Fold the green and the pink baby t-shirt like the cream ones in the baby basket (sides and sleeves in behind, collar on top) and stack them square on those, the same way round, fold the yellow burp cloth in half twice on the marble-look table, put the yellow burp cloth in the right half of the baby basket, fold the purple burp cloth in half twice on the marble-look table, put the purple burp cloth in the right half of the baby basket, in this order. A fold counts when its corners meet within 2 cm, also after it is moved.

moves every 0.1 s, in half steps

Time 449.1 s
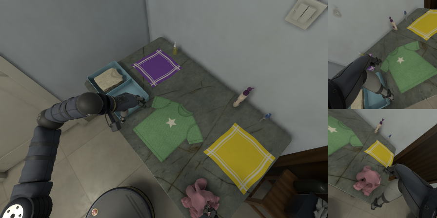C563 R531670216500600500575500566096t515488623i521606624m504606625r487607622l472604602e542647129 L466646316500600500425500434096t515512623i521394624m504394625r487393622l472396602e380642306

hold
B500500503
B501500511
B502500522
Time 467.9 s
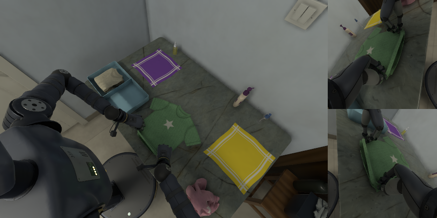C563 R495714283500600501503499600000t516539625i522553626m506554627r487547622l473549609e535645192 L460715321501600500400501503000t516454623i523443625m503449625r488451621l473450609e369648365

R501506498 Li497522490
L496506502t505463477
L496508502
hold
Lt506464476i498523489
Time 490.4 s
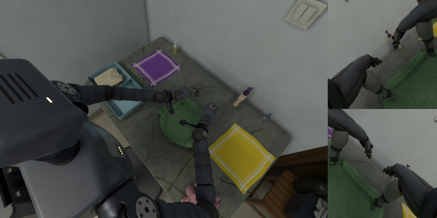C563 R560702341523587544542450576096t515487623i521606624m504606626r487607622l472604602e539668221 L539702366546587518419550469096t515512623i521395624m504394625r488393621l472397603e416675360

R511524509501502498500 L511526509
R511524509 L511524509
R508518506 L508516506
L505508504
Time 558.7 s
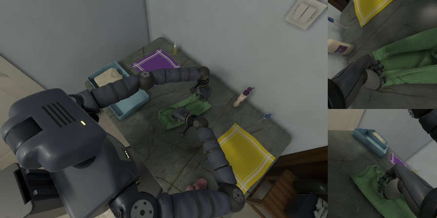C563 R515708336482597519434474571007t515531624i516563625m507543571r490540563l479539557e560657236 L554710376473591530425460554019t515468623i521435625m504434625r487435622l472433610e476643358

Rt500493501i499506501r500500502 Lt500508501i500496500m500496500l501496499
Rm499500502r500500501l500500501 Lt500501500m500499500
Rt500502500i500498500 Lt500498500i500501500m500501500
hold
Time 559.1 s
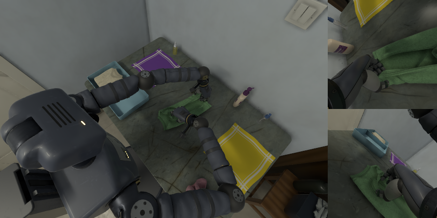C563 R515708336482597519434474571017t515524624i515570625m506543574r490540566l479539559e560657236 L554710376473591530425460554030t515476624i521431625m504431625r488431622l473429609e476643358

hold
hold
R500498500e504488501 L501498498497498497500
R501494498498502499500e504486501 L504494495494496495500
R504488495498504499500 L507488495491494492500
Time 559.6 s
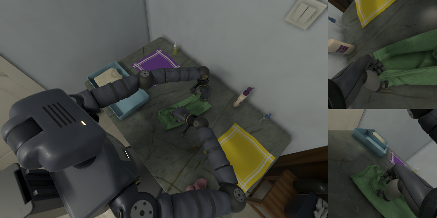C563 R515708336482597518435475571017t515525624i515570625m506543574r490540566l479539559e561655236 L555710375474593527424463553030t515476624i521431625m504431625r488431622l473429609e475643359

R505482494500504497500 L506486492486492488500
R508478491498510496500 L505482494486490486500
R509472492495516496500 L500478500488486487500
R518466494493520496500 L496472505488482487500e463488544
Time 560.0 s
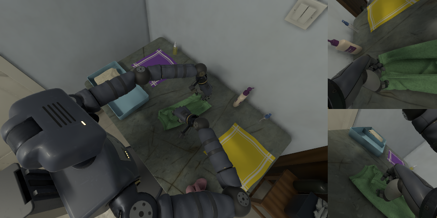C563 R517703335486597518440477576017t515525624i515570625m506543574r490540566l479539559e562650234 L556706374481597517417475550030t515476624i521431625m504431625r488431622l473429609e470643366

R525462495493524496500 L494470508489480488500
R531462497493526496500 L492470509489478488500
R534466500493526496500 L492470509489478488500
R537476500493526496500e505462494 L491476511489480491500
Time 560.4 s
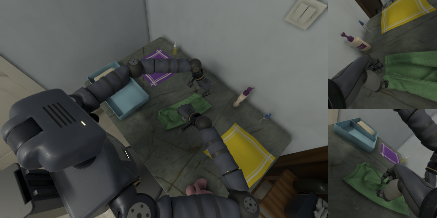C563 R524695334492599514455484588017t515525624i515570625m506543574r490540566l479539559e564642232 L555699375489599506408487537030t515476624i521431625m504431625r488431622l473429609e461640375

R537484500491526498500e504468495 L490480512491480492500
R540488499492526501500 L490482512492480494500
R541492501493524505500 L490484515493480496500
R543494499492524506500 L489484517494480498500
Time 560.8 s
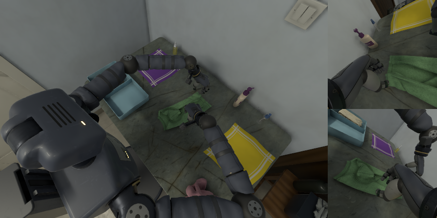C563 R533692334494599510473489596017t515525624i515570625m506543574r490540566l479539559e565637230 L553695378493600498403494523030t515476624i521431625m504431625r488431622l473429609e455639380

R544494500492526506500 L489484519493480496500
R546494502493526505500 L488486521493478496500
R547496500493526505500 L486488522493478496500
R551496501493526505500 L485490524493480496500
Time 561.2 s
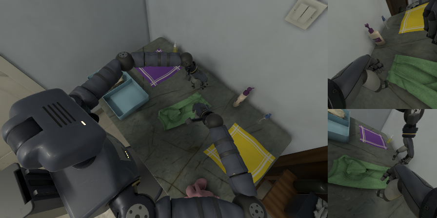C563 R543691334490599506493494600017t515525624i515570625m506543574r490540566l479539559e565636229 L550692382497600492400497507030t515476624i521431625m504431625r488431622l473429609e449638383

R551496501493524505500 L485492527494480498500e478490513
R546498502493522505500 L486494522494482498500e480490512
R540500502493520505500 L488496521494484498500e484494510
R531500503495514503500 L490498518496488499500
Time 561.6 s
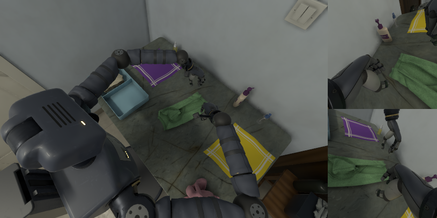C563 R553691334487599503511499599017t515525624i515570625m506543574r490540566l479539559e565635229 L547691387500599487400499493030t515476624i521431625m504431625r488431622l473429609e444636386

R523500501497510500500 L493498512498492499500
R511500499
R504500498500502500500
hold
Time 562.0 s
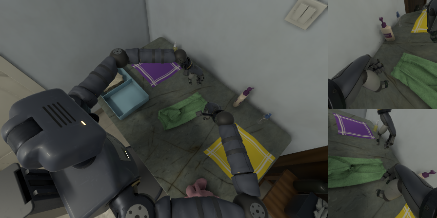C563 R556691334486599502515500599017t515525624i515570625m506543574r490540566l479539559e565635230 L546691389501599486401500489030t515476624i521431625m504431625r488431622l473429609e443636387

hold
hold
Lt500504501i500495502m500504498r500501499
Lt499515502i498483502m501517486r500513493l501505499
Lt500527500i496472500m501524469r501524477l504520490
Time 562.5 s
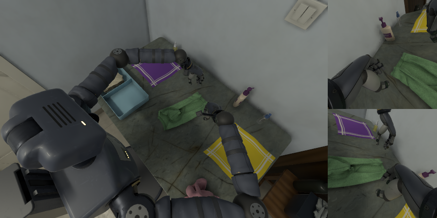C563 R556691334486599502516500599017t515525624i515570625m506543574r490540566l479539559e565635229 L546691389501599486401500490035t515481626i521424627m504438621r488434620l473430609e443636387

Lt500530498i495471497m502520460r502527457l507533469
Lt500523497i496480496m501507469r502515454l506526459
Lm501500482r501505473l501510463
Lm500500492l499499481
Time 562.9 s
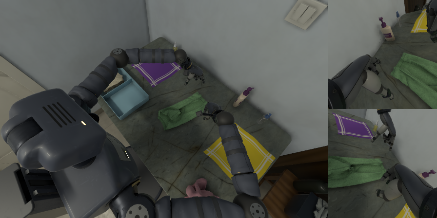C563 R556691334486599502516500599017t515525624i515570625m506543574r490540566l479539559e565635229 L546691389501599486401500490071t515511623i515395624m506456579r490460570l479463567e443636387

Lm500501495r500500498l500498494
R500500503t500502500i500497500 L500500500498500499500t500492501i500504501r500499496l501499498
R506500508502504501500t500506499i501493499m500500499 L502500501498498499500t500483502i500512502
R514500514500508503500t500502500i500498500m500501500 L503500503497494500500l500500499
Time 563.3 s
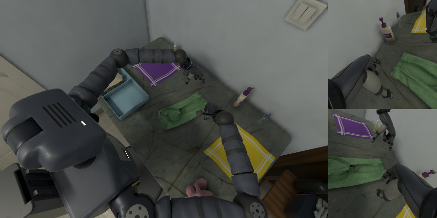C563 R557691335486599503517500599014t515527624i515567625m506543574r490540566l479539559e565635230 L547691389502599486401500489061t515504624i515400625m506457574r490460567l479460560e443636387

R522502524502512504500t501507498i501492498m500500499r500500499 L506500502496492499500t500488500i500513500
R527504533503516505500t500498501i499502501m500500501r500501500 L509504502493488496500t500490500i500511500
R530506539504522508500e497502531 L510508501491486498500t500489500i500511500
R533508541505524510500i499504501r500500501e496504533 L512510502491486498500t500488500i500512500
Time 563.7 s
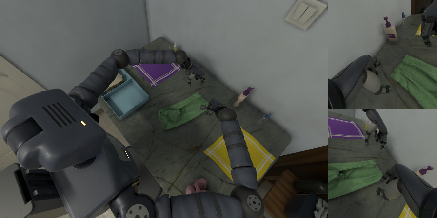C563 R562692342482598506529500596012t515528624i515566626m506543574r490541566l479539559e564636236 L548691389504598481402501481038t515489625i515415626m506457574r490460566l479461560e443637386

R533510541506524508500e495506530 L510512501490484497500t500490500i500511500
R529516537505526507500 L510516498490484497500t500492500i500512500
R524518536505526507500 L511518496493484496500t500492500i500510500
R523518535506524508500 L511518496493484496500t500497500i499506500
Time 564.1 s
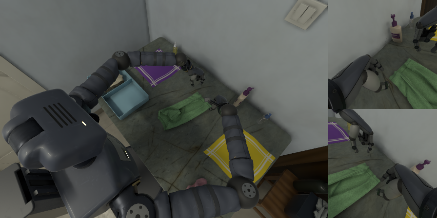C563 R569695351477596514547498588014t515527625i515567626m506543575r490540566l479539559e563638243 L551695389509596475405501469019t515478625i515429626m506457574r490460566l479461560e444639386

R518522531505524510500 L510522495490484497500t500496500i499504500
R515524529504526508500 L508522496490484497500t501493498i501508498r500500499l500500499
R512524526505526507500 L508526496490484497500t500497500i500502500r500499500l500501500
R509528523505524507500 L508526494493484496500r500500501
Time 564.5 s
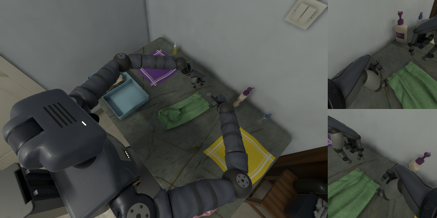C563 R572700358474594522563499578014t515527625i515567626m506543575r490540566l479539559e561642249 L553700388515594469410501457010t515471624i516436625m506457574r490460566l478461559e445642385

R505530522505518507500 L506530492494488498500r500500501
R505534519502512504500 L506536492496492499500t500501500
R501540517502506501500 L506540492l500499500e513516490
R498542514 L506542492e512516489
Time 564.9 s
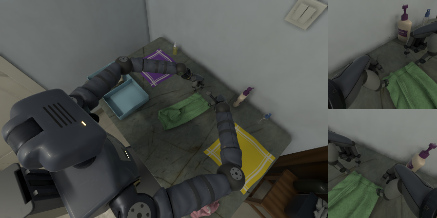C563 R573707362473593526570500571014t515527625i515567626m506543575r490540566l479539559e559646254 L555708386518593467413500451013t515473625i515434626m506457574r490460567l478461560e447646384

R497536510 L505534494e511516491
R498524506 L504524495e506512492
R497512503 L503512497
hold
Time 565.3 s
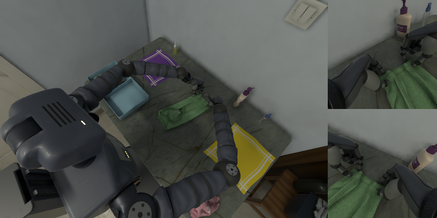C563 R572713364473593526570500571014t515527625i515567626m506543575r490540566l479539559e557649256 L556713385518593467413500451013t515473625i515434626m506457574r490460567l478461560e448649382

hold
hold
hold
R500504500 L499504502
R500508500 L500508500
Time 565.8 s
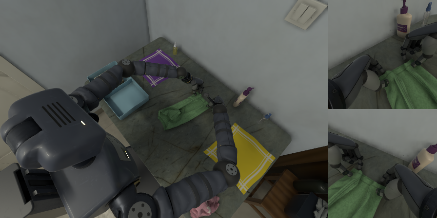C563 R572714364473593527570500571014t515527625i515567626m506543575r490540566l479539559e557650256 L556714385518593467413500451013t515473625i515434626m506457574r490460567l478461560e448649382

R500506500 L498508499
hold
L500500500
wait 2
R500504500t499501500 L501504498
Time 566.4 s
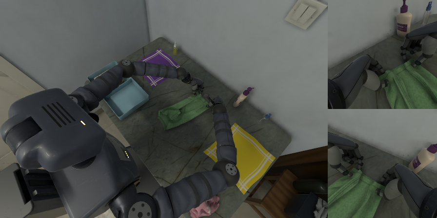C563 R573714364473593527570500571014t516526625i515567626m506543575r490540566l479539559e557650256 L556714385518593467413500451013t515473624i515434626m506457574r490460567l478461560e449649382

R499504502t499501499 L500506497
R499506502 L500506497
L501508498
Rt499500500 L501508498
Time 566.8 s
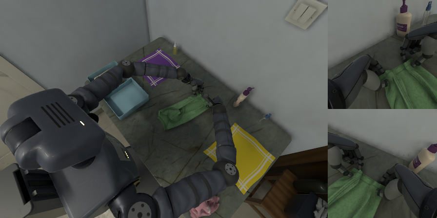C563 R572715364473593527570500571013t515527624i515567626m506543575r490540566l479539559e557650256 L556715385519593467413500451012t516473624i515434626m506457574r490460567l478461560e449650381

R499506502
R499508502 Lt499501500
L501508498
hold
Rt499500501
Rt498500501
Lt499501500
Rt499504500i500495500 Lt499497501i500505500
R497508500t500506500i500494500 L498508499t499496501i500506500
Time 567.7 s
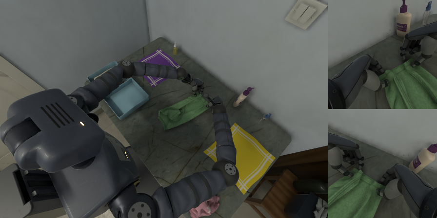C563 R572715364473593527570500571012t515528625i515566626m506543575r490540566l479539559e557650257 L556715385519593467413500451012t515473624i515434626m506457574r490460567l478461560e449650381

Ri500494500 L497508497t500496500i501507500
R498508499t500505500i501493500 L497510497t500494500i501507500
R497508497t499505500i501494500 L497510497t499494500i501507500
R497508497t499505500i501493500 L497510497i501507500
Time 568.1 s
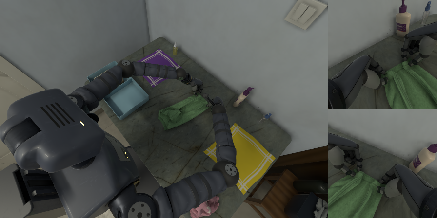C563 R571715364473593527570500571002t516534625i516558626m506543575r490540566l479539559e557650256 L555715384519593467413500451001t517466625i516443626m506457574r490460567l478461560e448650382

R497510497t499505500i501493500 L497510497t499495500i501507499
R497510497t499506500i501493499 L497510497t499494499i501507498
Rt499506499i501493498 L496510499t499494499i501506498
R498510499t499507499i500497499 L498510499t498498499i500503499
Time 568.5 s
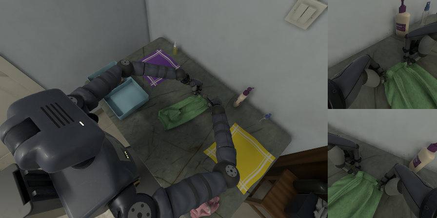C563 R571715363473593527570500571000t516538625i517553626m506543575r490540566l479539559e557650255 L555715383519593467413500451000t517462625i517447626m506457574r490460567l478461560e447649382

Rt500511496i502488496m500500499r500500499 Lt500484494i503518493m500500499r500500498l501500499
Rt502526488i505472487m500500497r500500497l500501498 Lt502469485i506533483m500500497r500500497l501500497
Rt505539478i509459475l501500497 L500510500t505459476i510542472
Rt505543474i509457471m500500497r500500497l501501497 Lm500500497r500500497l501500497
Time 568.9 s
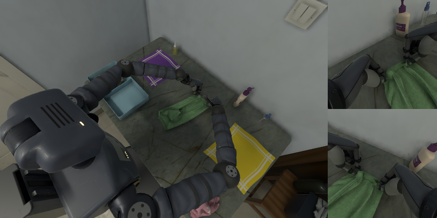C563 R570715363473593527570500571000t516540625i517553626m506543572r490540564l479539558e557650255 L555715383519593467413500451000t517462625i517448626m506457572r490460564l479461557e447649382

Rm500500497r500500497l501501498 Lm500500497r500500497
Rm500500497r500500497l500500498 Lm500500497r500500497l500500498
Rm500500497r500500497l500500498 L500510500t505459476m500500497r500500497l500500498
Rm501500497r500500497l500500498 Lm500500497r500500497l500500498
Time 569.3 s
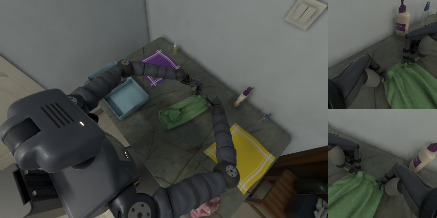C563 R570715363473593527570500571000t516540625i516553626m506543569r491540561l479540555e557650255 L555715383519593467413500451000t517461624i516448626m506457568r490460561l479460555e447650382

Rm501500497l500501498 Lm500500497l500499498
Rm500500497r500501497l500501498 Lm500500497r500499497l500499498
Rm500500497l500501498 Li510542472l500499498
Lm500499498
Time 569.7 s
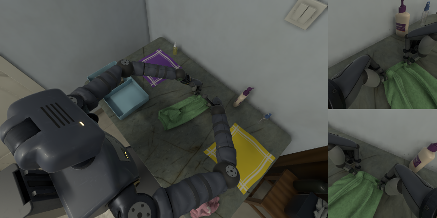C563 R570715363473593527570500571000t516540625i516553626m507543565r491541557l479541552e557650255 L555715383519593467413501451000t517461624i516448626m506457564r490459557l478459552e447650382

Rm500501498r499501499l500501499 Lr499499499l500499499
hold
Rm500501499r499502499 Lm500499499r500498499
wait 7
R500502500 L498504499500500500500
R498494499 L497496497
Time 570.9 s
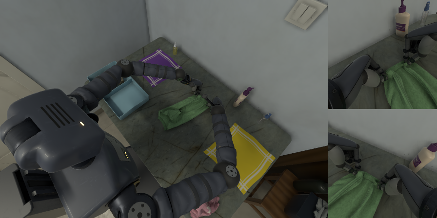C563 R570715363473593527570500571000t516541625i516553626m507545563r490543556l478542551e558650255 L554715383519593467413501451000t517461624i516448626m506455563r490457556l478458551e447649382

R495482496501502498500 L494484495500502497500
R490470494504502495500 L490470494501502496500
R486462491504502495500 L487460494502500494500
R483460489504502495500 L485460490504500495500
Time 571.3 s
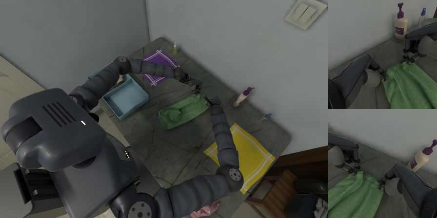C563 R569709362476593529571497570000t516541624i516553626m507545563r490543556l478542551e559648251 L553709382521592468412504452000t517461624i516448626m506455563r490457556l478458551e443647385

R481460489504502495500 L483462489503502497500
R479462488503500497500 L481462489501502496500
R478464486503500497500 L478464486502502494500
R478468486503502497500e507484485 L478466486502502494500
